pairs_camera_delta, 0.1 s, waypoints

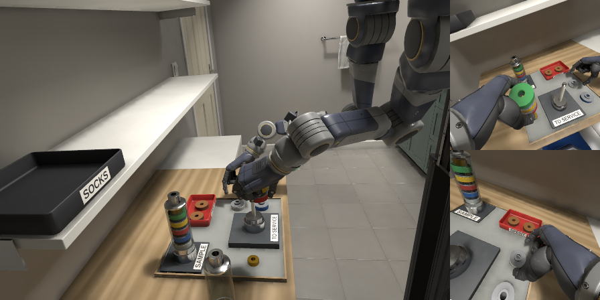R 45 144 1062, 4 100 0, -99 4 16, 44, tips 15 7 124, 15 87 125, 6 43 74, -10 40 66, -21 39 60. L 81 108 738, 15 69 71, 98 -3 -17, 41, tips 15 -17 124, 24 -73 125, 7 -74 125, -10 -43 56, -22 -42 51. Base. Camera 632, -10 -91 -40

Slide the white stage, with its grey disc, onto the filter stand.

R: position x=-3 y=+0 z=+0 rotation rx=-0.8 ry=+0.4 rz=+0.3 grip=+1 thumb thumb_x=+0 thumb_y=-1 thumb_z=+0 index index_x=+0 index_y=+0 index_z=+0 middle middle_x=+0 middle_y=+0 middle_z=+0 ring ring_x=+0 ring_y=+0 ring_z=+0 little little_x=+0 little_y=+0 little_z=-1 | L: position x=+0 y=+0 z=-1 rotation rx=-0.5 ry=+0.1 rz=-0.1 grip=-15 thumb thumb_x=+2 thumb_y=-25 thumb_z=-6 index index_x=-1 index_y=+10 index_z=-2 middle middle_x=-1 middle_y=+14 middle_z=-5 ring ring_x=+0 ring_y=+0 ring_z=+0 little little_x=+1 little_y=+1 little_z=+1 | base forward=+0 left=+0 turn_left=+0.0
